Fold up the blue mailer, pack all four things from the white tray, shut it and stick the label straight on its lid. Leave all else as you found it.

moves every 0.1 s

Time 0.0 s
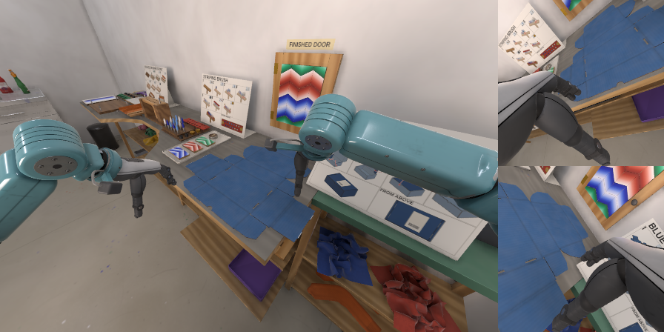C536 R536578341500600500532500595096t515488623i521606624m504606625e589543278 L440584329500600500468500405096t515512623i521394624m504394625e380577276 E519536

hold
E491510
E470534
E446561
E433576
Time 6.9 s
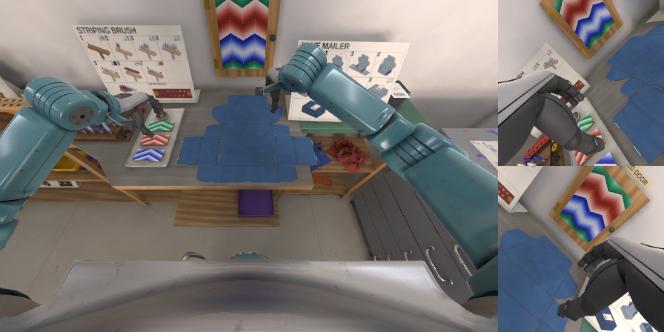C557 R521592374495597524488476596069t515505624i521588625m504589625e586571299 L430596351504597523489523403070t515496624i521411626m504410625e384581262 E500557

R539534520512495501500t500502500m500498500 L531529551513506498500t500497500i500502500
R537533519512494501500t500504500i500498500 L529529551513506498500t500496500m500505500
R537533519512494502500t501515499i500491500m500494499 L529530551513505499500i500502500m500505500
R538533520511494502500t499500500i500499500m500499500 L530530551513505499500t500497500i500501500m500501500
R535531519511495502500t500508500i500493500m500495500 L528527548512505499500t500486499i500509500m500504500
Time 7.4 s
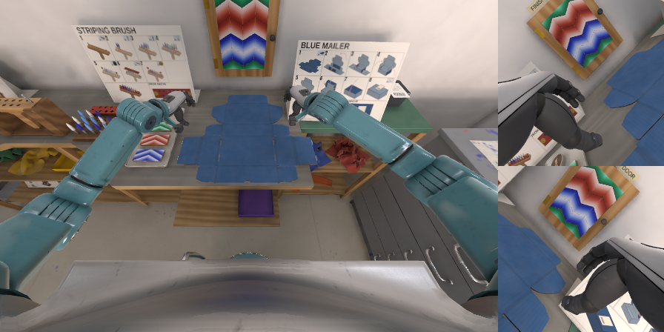C557 R541610385489590543479456587053t516516624i521582625m504585625e599579287 L446611380510590543481544412062t515491624i521414626m504415625e403592274 E500557

R522519511507497501500t499493500i500503500m500500501 L518517530508503499500t499500500i500499500m500501500
R507507503t500496500i500502500 L507507510t500503500i500500499
R500500500501500500500m500501500 Li500498500
hold
hold
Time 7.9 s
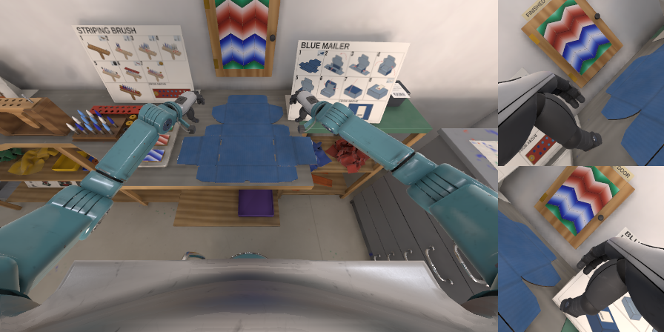C557 R547615389487586549477450583059t515510625i521584626m504584626e600582285 L450615388512587549479550416059t515490624i521415625m504416625e410593278 E500557

hold
hold
R499521500500499501500 L500521501
R499540501 L501539501
R500537501 L501536501
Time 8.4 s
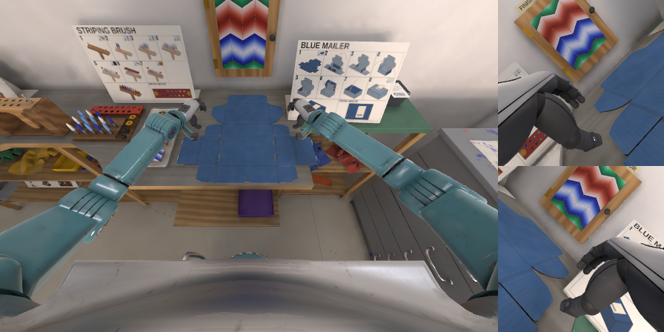C557 R547626389486586548476450583060t515510625i521584625m504584625e597585284 L450626388512587548479550416060t515490624i521416626m504416625e412595277 E500557

R500521500500500500500 L500522500
R500515499 L500515499
R500513500 L500513499
R500509500 L500508500
hold
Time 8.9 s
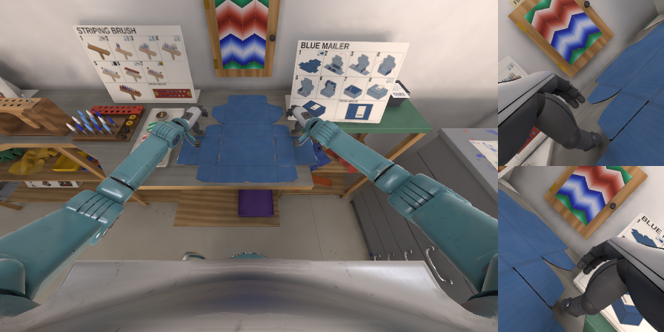C557 R547632389486586548476450583058t515511624i521584625m504584625e593589283 L450632388512586549479550416059t515489624i521416626m504416625e414597277 E500557

Rt500498500
Lt500502500
R500502500t500496500
R497500498t501496500 L502502499t500503500
R495498496t501495500e502501499 L504502497
R495498494e503501497 L505502495
R497499493e503503495 L504501492t501504500
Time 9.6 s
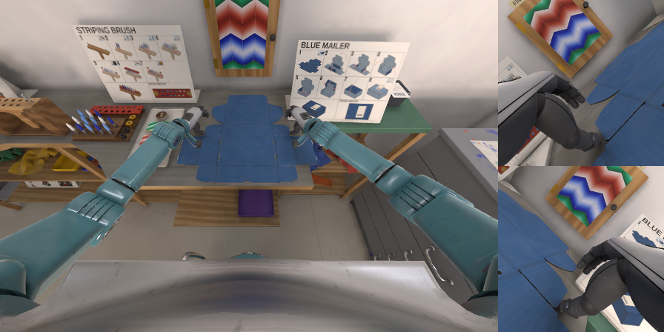C557 R545631387486587548476450583061t515509624i521584625m504584625e594589282 L451632387512586549479550416058t514489624i521416626m504416625e415598276 E500557

R498500491t500499500e504504493 L502501490
R499500487t500501500 L500501487t501505500
R500500480t500501500 L500502479
R501501472t500501500 L500502472
R500501469 L499502468t501505500
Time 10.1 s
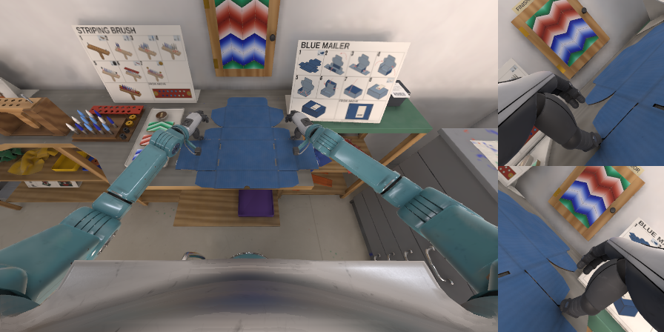C557 R545631379486586548477450583060t515510624i521584625m504584625e599592275 L452631379512586549479550416059t515490624i521416626m504416625e412602267 E500557

R500501469 L499502468
R500500469 L500502468
R500501469t500497500 L500502468
R500501469e513502478 L500502467t500505500
R500501470 L499502469
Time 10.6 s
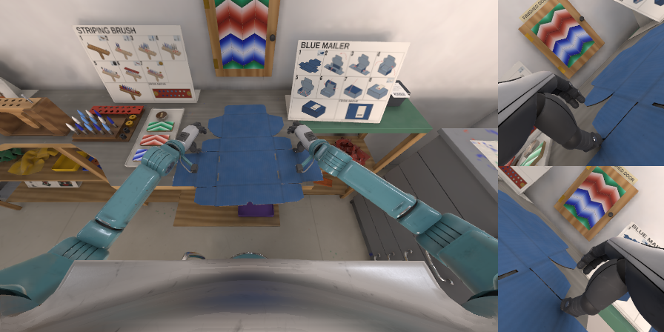C557 R545631363486586548477450583058t515511624i521584625m504584625e605595263 L452631362512586549479550416060t515490624i521416626m504416625e409606252 E500557

R500501477t500497500 L499503476
R500501485t500497500 L499503484
R500501493t500496500 L500502492
R499499498 L501500496500501500500
R494484502498496498500 L504486495501503501500t500506500
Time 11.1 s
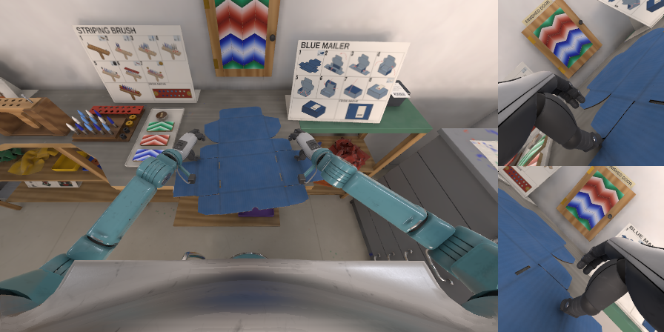C557 R545631353486586548477450583060t515510624i521584625m504584625e608596258 L452631353512586549478551416060t515491624i521416626m504416625e407607245 E500557

R486470502496490496500 L508472488504506502500
R474474496493481492500t500501500 L515478470508511503500t500499500
R464488488491473489500 L523494452511516504500t500496500
R460495484489470488500t500502500 L526501443513518505500
R459496484489469487500 L527502442513519505500
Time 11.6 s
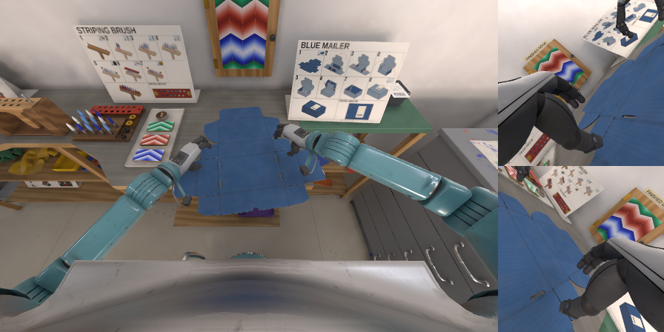C557 R530622349486594531440467573061t515508624i521584625m504584625e611580275 L462624335519579558458560432061t515492624i521416626m504416625e400604233 E500557

R458496484489469487500 L526503443513519505500
R457497484488470488500 L526503443512519506500
R457499485489472489500 L526503443512519506500
R459503485491476490500 L526503443513519505500
R463513486494485494500 L526503443513519505500
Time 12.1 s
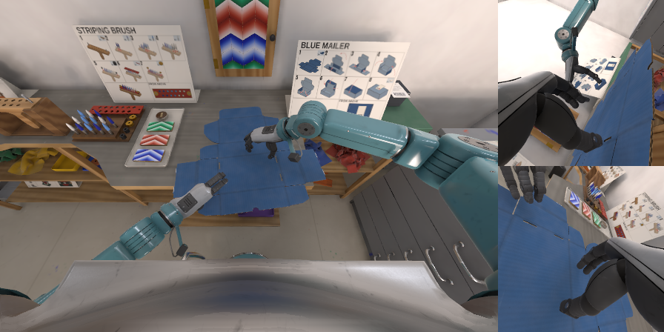C557 R508622340498600508407495536061t515509624i521584625m504584625e596569295 L477624305533567567433566467061t515491624i521416626m504416625e394597215 E500557

R469520489497493498500 L526503443513519505500
R481516493 L527503443512519505500
L525502447511518505500
L515501467507511503500
R500500500500500500500 L505501488503505501500
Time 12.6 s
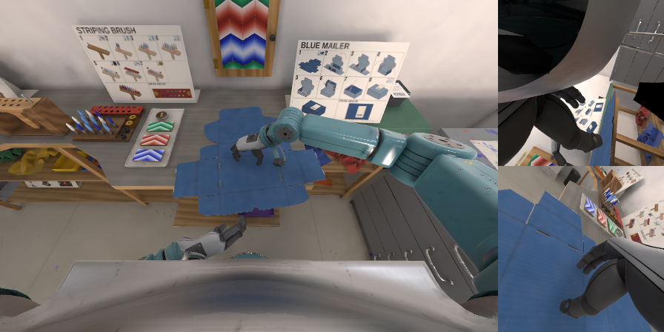C557 R500627336499600505405498530061t515509624i521584625m504584625e588572298 L490625278548556568423563502061t515491624i521416626m504416625e391592208 E500557

hold
L500501501
R504498502
R521486509501502501500e518488498
R539476518503506503500
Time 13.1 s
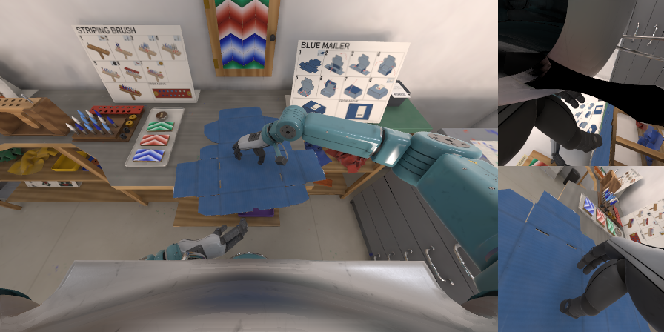C557 R504625338499600506405498531061t515509624i521584625m504584625e591570297 L490625278549556567423563503061t515491624i521416626m504416625e391592209 E500557

R546481525506516507500
R545492528508525510500
R543499529510530512500
R542501530511531513500
R542501530512531513500
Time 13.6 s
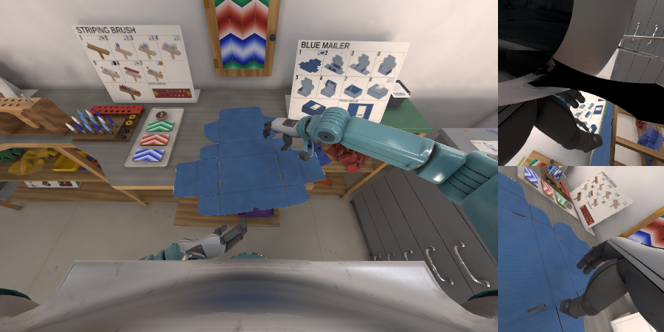C557 R524620352489597521425477562061t515509624i521584625m504584625e608573284 L490625278549556567423563503061t515491624i521416626m504416625e391592209 E500557

R541501529512531513500
R539504528511530512500
R535508525510527511500
R523520516507518507500
R510530507504509503500
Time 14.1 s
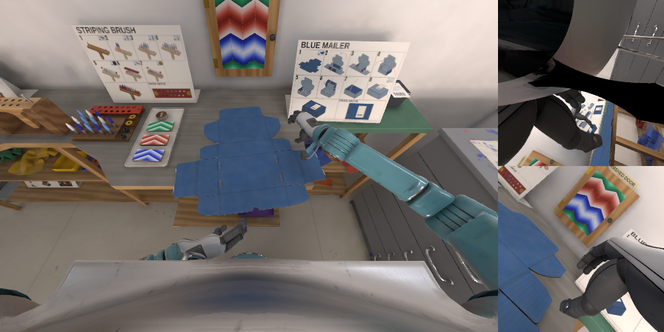C557 R545621367485588546472452583061t515509624i521584625m504584625e607589270 L490625278549556567423563503061t515491624i521416626m504416625e391592209 E500557

R502527502
R499518500
R497509497
R496503494
R497500493
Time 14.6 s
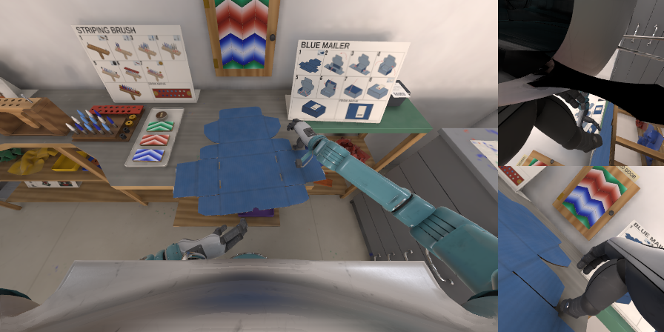C557 R545631367486586548477450583060t515510624i521584625m504584625e603595267 L490625278549556567423563503061t515491624i521416626m504416625e391592209 E500557

R498500493
R499500494
R500501494
R501501492
R501501488
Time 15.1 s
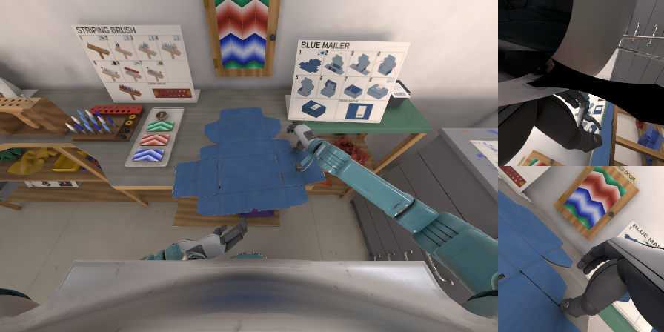C557 R545631363486586548477450583059t515511624i521584625m504584625e604596264 L490625278549556567423563503061t515491624i521416626m504416625e391592209 E500557

R501501486
R501501485t501497500
R501500485e507498491
R501500487t500496500
R501501491t500496500
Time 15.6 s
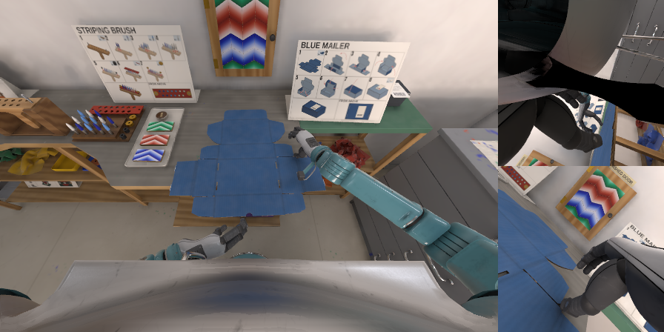C557 R545631356486586548477450583059t515511624i521584625m504584625e607596259 L490625278549556567423563503061t515491624i521416626m504416625e391592209 E500557

R500501494t500496500
R500501497
R499498499t500495500
R497485502499498499500
R491471504498494498500
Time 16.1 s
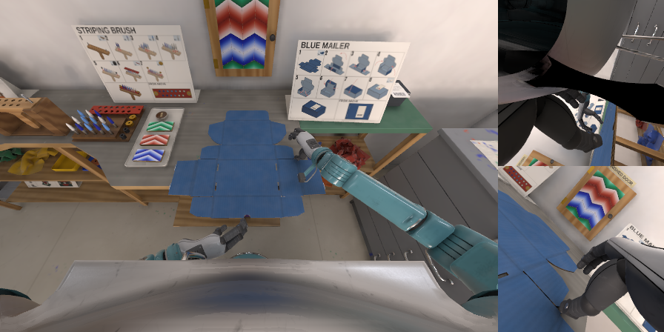C557 R545629354486587548475450583063t515507624i521584625m504584625e608595259 L490625278549556567423563503061t515491624i521416626m504416625e391592209 E500557

R478475498494484494500t500501500
R465487489491475489500t500503500
R459493484489470487500
R457495483488468487500
R457496483488467487500
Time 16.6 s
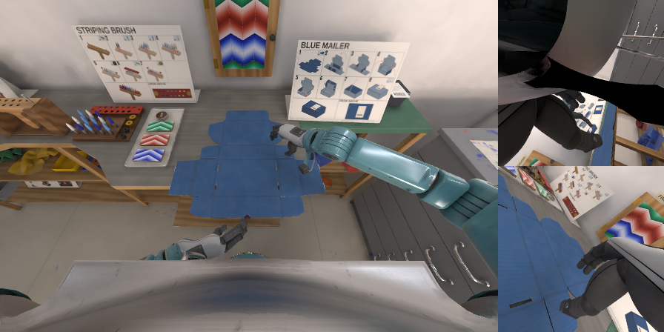C557 R527622348487595527434471569061t515509624i521584625m504584625e610578278 L490625278549556567423563503061t515491624i521416626m504416625e391592209 E500557

R456496483488468487500
R456498483489470488500
R457502484490473490500
R460512486493482493500
R466520488497492497500
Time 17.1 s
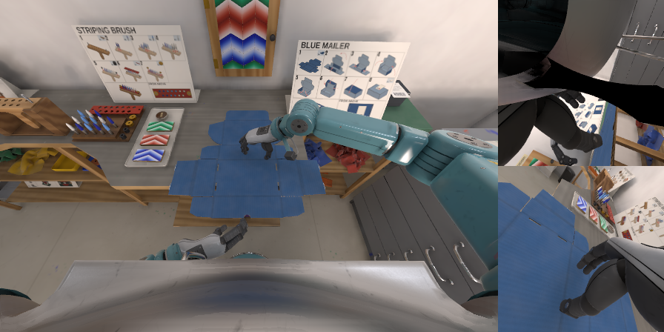C557 R505623339499600506405497531061t515509624i521584625m504584625e592569297 L490625278548556567423563503061t515491624i521416626m504416625e391592209 E500557

R480516492
R493506497
R500501500500500500500
hold
hold
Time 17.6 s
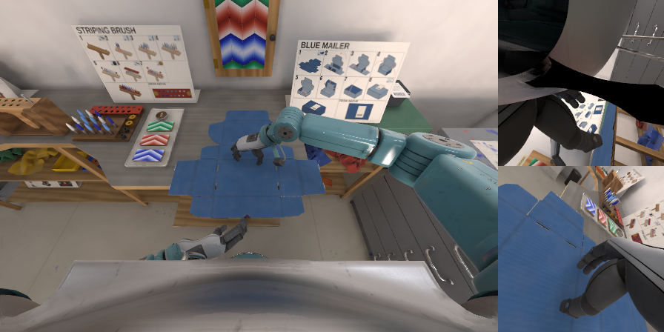C557 R500627337500600505404498529061t515509624i521584625m504584625e588572298 L490625278549556567423563503061t515491624i521416626m504416625e391592209 E500557

R500510501t500497500i500503500m500503500 L506518503500499500500t500497500i500502500m500503500
R500520502t500494500i500506500m500506500 L513534507i500501500m500501500
R500522501 L516536511500499500500t500488499i500507499m500504499
R500517501 L514529515t500499500i500500499m500501500
R500515500 L512516522t500492500i500505500m500504500
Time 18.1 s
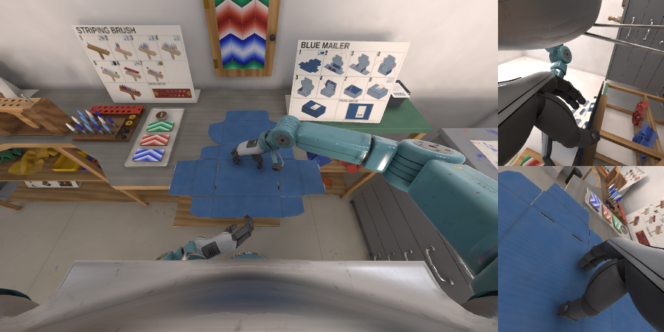C557 R500635337500600505404498529072t515504624i521590626m504590625e586576296 L496639283548555568423564502049t515484624i521420625m504419625e401601211 E500557

R500513500 L510502528t500504500i500498500m500500501
R502514500 L505486520498500501500t500503500
Rt501503501 L501472509497500501500
Rt500504501 L500466506497500500500
L500466511497500500500
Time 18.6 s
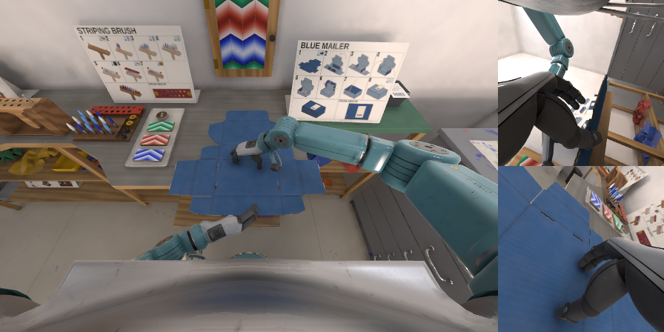C557 R499636338500600505404499529075t515501624i521590625m504590625e585576297 L498631291547558566422563500055t518489624i521419625m504419626e398602223 E500557

Rt500505501 L500469519496500500500t497499500
L499473524496500500500t496498500
Rt501506501 L499479529496500500500t495497500
L499485534496500500500t493496500
Rt500504500 L499493537495500500500
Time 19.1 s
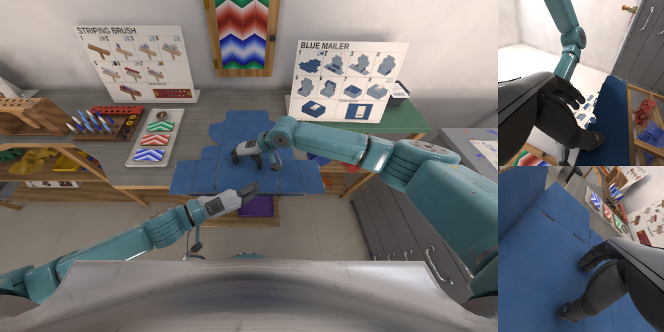C557 R499636338501600505404499529074t515501624i521590625m504590625e585576297 L498618303547563562423563495057t519491625i521419625m504419626e392598242 E500557

Rt500506500i500497500m500498500 L499500538494500500500t492494499
Rt500510501i500494501m500497500 L499507536494501500500t491495499
Rt500509501i500495500 L499513532494501501500t492496499
Rt500508501i500496500m500499500 L499516526495500501500
Rt500506500i500497500 L499516520495500500500
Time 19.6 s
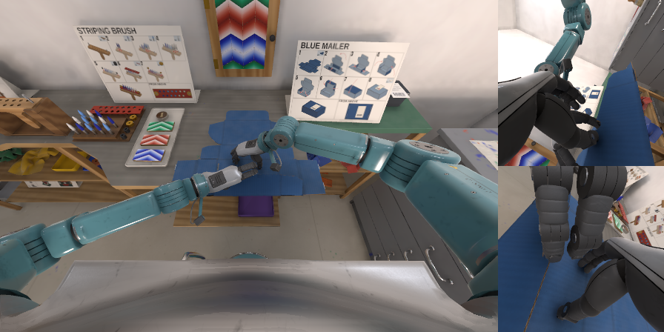C557 R499636338501600505404499529073t514501624i521589625m504588625e585576297 L498621319548569554423562488050t513484624i521419625m504419626e393593259 E500557

Ri500498500m500501500 L499513514t497502500
Rt502504500i501499500 L500509510t497504501
Rm500501500 L501501500503500500500t497507501
Ri501500500 L501493490506500500500t498508501
L501490481506500500500t498508501
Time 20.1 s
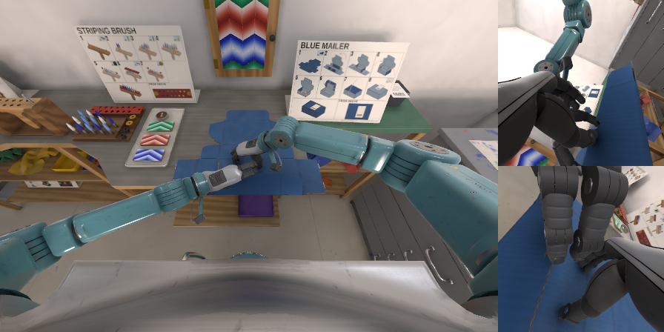C557 R499636338500600505404499529073t513501624i521590625m504589625e585576297 L498620318547569555423562488050t512484624i521419625m504419626e392594258 E500557

Rt502503501 L500491476506500500500t500508500
L500495474506500500500t501506500
L500499473506500500500
Rm500501500 L500503474505500500500t502502500
L500503477
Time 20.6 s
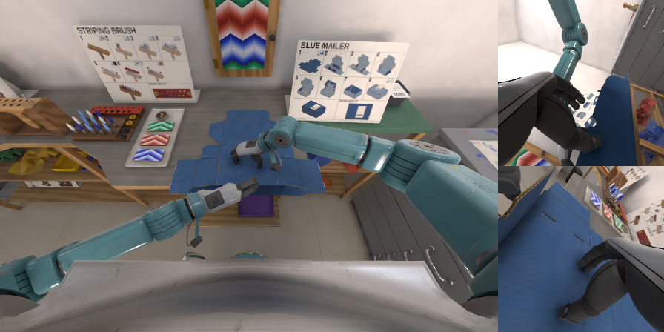C557 R499636338501600505404499529073t513501624i521589625m504589625e585576297 L498618304547563562422563495058t513491624i521419625m504419626e392597242 E500557

L498491489494501499500t502498500
Rm500501500 L493478503485500499500t501497500e482477531
L485475514480500499500t501496500e476465542
Re502503497 L478479522478499499500
L472485528478499498500
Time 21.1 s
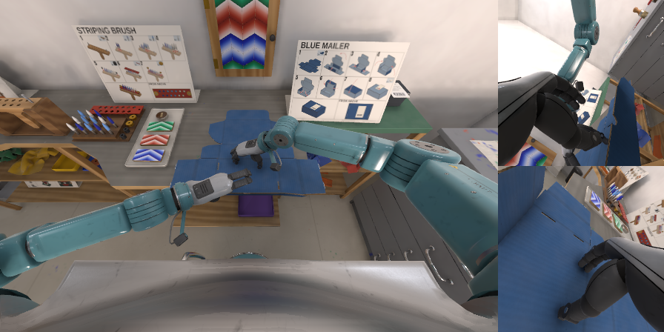C557 R499636338501600505404499529074t514501624i521589625m504589625e585575297 L492609305548576544424561478055t515488624i521419625m504419626e383585254 E500557

L467489532479499497500
R503510498 L471493529484498497500
R503505498 L480495522489497497500
R503500498 L487497515491498498500
R502495498 L489498513492499498500
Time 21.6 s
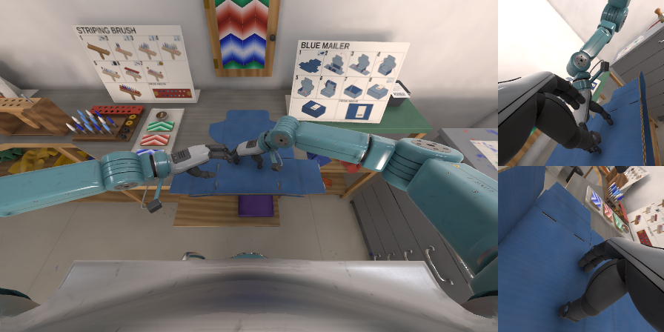C557 R500635338501600505404500529072t514503624i521590625m504590625e586575297 L479606316551583524428556460054t515488624i521419625m504419626e375563263 E500557

R500491499t501500500i500500501 L489498513492499498500
R500488500i500501500 L488498513492498499500
R500486499500503501500 L485500519488495497500
R500483498500506501500 L483503526482491495500
R500484497500510500500 L480504532479488495500
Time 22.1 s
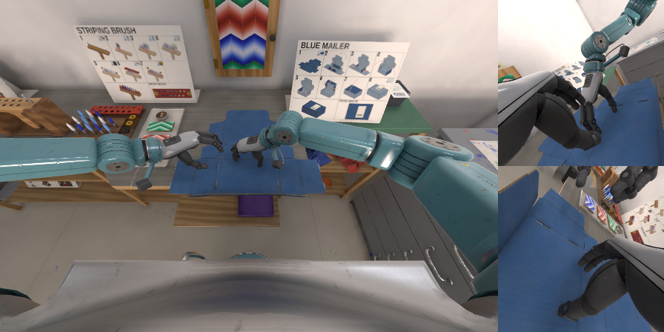C557 R500629337499600505406498533072t515504625i521591625m504590625e588573297 L472605325555583510435550443054t515488624i521419625m504419626e377544273 E500557

R500491492499520500500 L477506536476486494500e517469524
R500497488498530500500 L475507539473485493500e520474524
R500500487499535501500 L475508540471484492500e522480524
R499500487499536501500 L475508540471484492500e521491522
R500501487499536501500 L475508540471483492500e518502519
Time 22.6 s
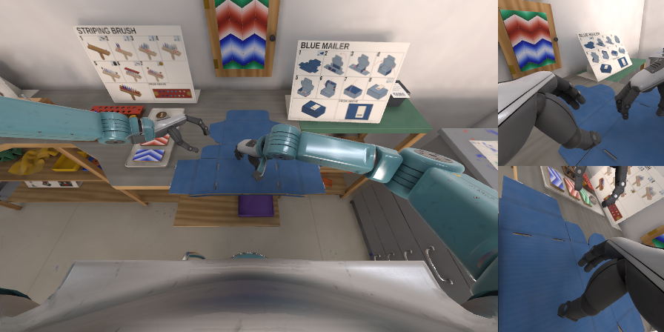C557 R500626331501600503435499576072t515503625i521591625m504590625e587580294 L459608345566574487461520410054t515488624i521419625m504419626e387532286 E500557

R500500487499537501500 L476508539472483491500e517506516
R500500486499537501500 L479508533473482490500e514511513
R499503487499534501500 L482508526474481489500e509515509
R499511490499525500500 L485507518477479486500e499517500
R500517493499516499500 L489506510480478485500e489518491
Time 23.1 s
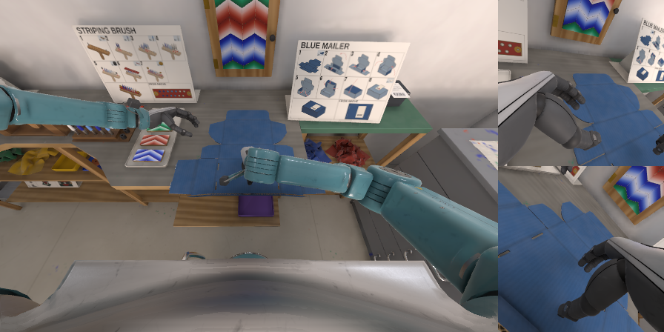C557 R500628325499600501491499600072t515503625i521591625m504590625e575590290 L449611360585549482492478403054t515488624i521419625m504419626e393538292 E500557

R500513496499508499500 L491505503481477484500e483518486
L493504500482476483500
R500501500500500500500 L495503499483476483500
L496504498483477483500
R500500500 L496505499483477483500
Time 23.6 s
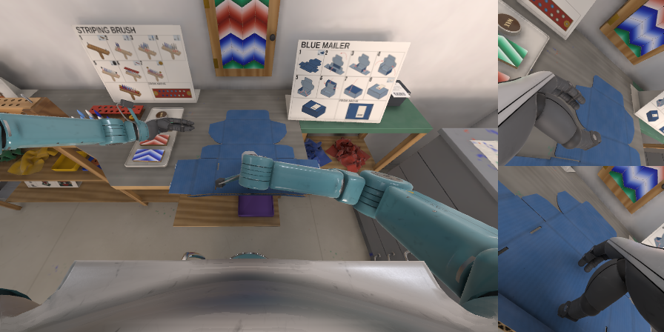C557 R500631324500600500498500600072t515503625i521591625m504590625e574592289 L447612362597521507517448416054t515488624i521419625m504419626e385545284 E500557

L497511503485479485500
L500525513490487491500
L503534520495494496500
L503524515
L501508505500499499500
